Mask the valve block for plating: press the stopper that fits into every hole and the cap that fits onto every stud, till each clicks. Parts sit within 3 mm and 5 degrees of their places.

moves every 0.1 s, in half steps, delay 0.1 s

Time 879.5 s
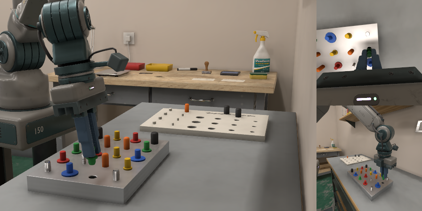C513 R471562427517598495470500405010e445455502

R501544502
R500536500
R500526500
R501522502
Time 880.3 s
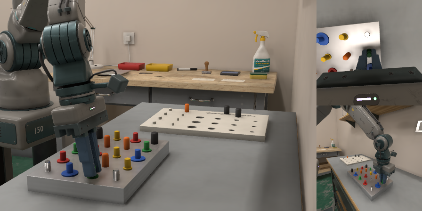C513 R471571427517598494470500405010e447459498

R501512502
R501500502
R501498502
hold
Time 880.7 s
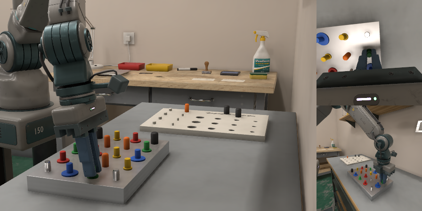C513 R471571427517598495470500405010e447459498

hold
R500496500500498500521
hold
R498498501500500500500
R498500501
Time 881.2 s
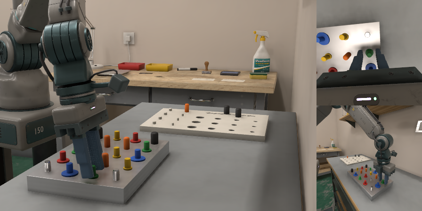C513 R471570427517598495470500404031e447459498

R500486500
R501462502
R509454524
R523466564
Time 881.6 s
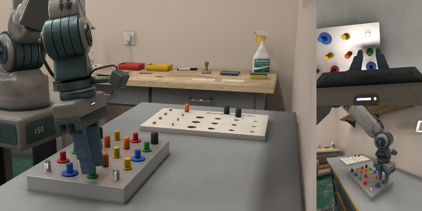C513 R471567427517598495470500405031e446457499

R535484598e503462570
R540494609e504466574
R540498609e500470570
R538500608e496472565
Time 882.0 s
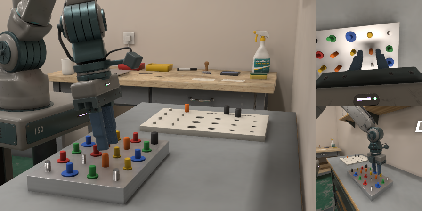C513 R477562444517598495470500405031e446450512

R538500611e495474563
R538500611e493476562
R538500608e494480559
R538500608e492484558
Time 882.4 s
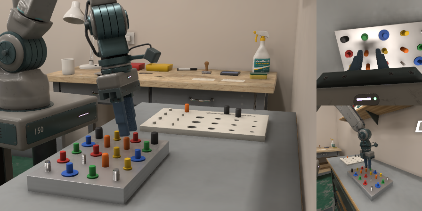C513 R484562464517598494470500405031e445444526

R538500608e492486558
R538500611e494488556
R540500609e494490553
R540500609e494494553
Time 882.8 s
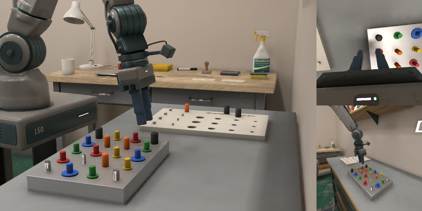C513 R492562488516598494470499405031e443441538

R538500608502500499500e496496552
R538500608
R537500609
R538500611
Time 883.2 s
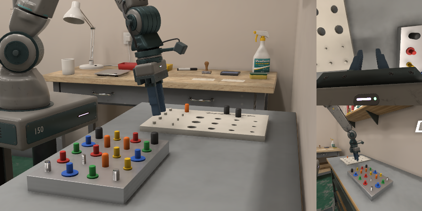C513 R500562511517598495470500405031e442440549

R538500611
R540500609
R538500608
R538500608e505514560
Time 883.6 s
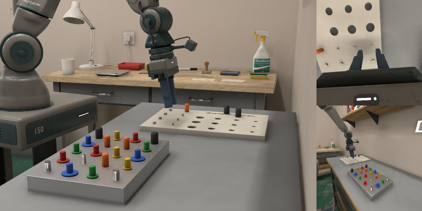C513 R508562533517598494470500405031e443441560

R537500609e506518562
R538500611e507520559
R535502600e509520552
R530510581e511522545
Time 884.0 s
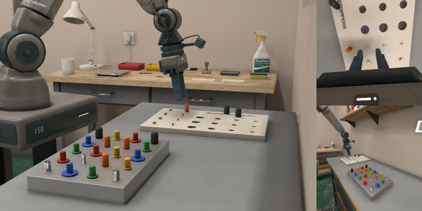C513 R515562553516598494470499405031e444444572

R520512556e511518530
Re506508513
R502500506
hold
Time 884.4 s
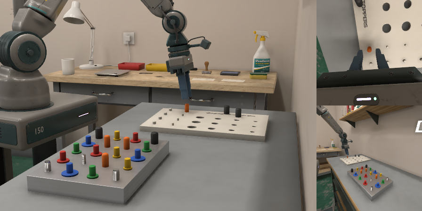C513 R521564568516598494470499405031e446448579

hold
R500516500
R500534500
R500544500
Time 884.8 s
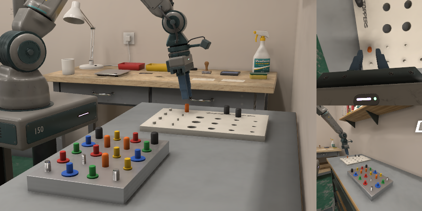C513 R521564568517598494470500405031e446448579

R500538497
R499522498
hold
hold
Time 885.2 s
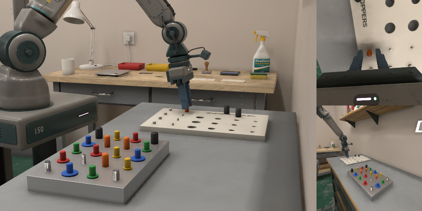C513 R521572568517598494470500405031e451451580

hold
R500500500500500500469
hold
hold
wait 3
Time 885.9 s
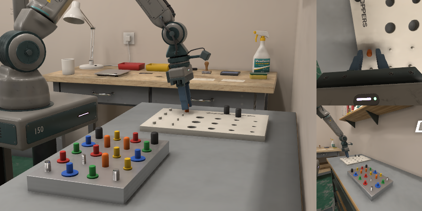C513 R521573568517598494470500405031e451451580

hold
hold
R500484500
R499458498
R489442480
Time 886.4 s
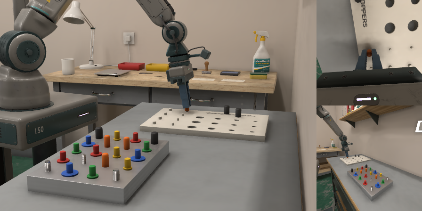C513 R521571568517598494470500405012e450451580

R476440448
R463456416
R455478400
R453496394e483478447
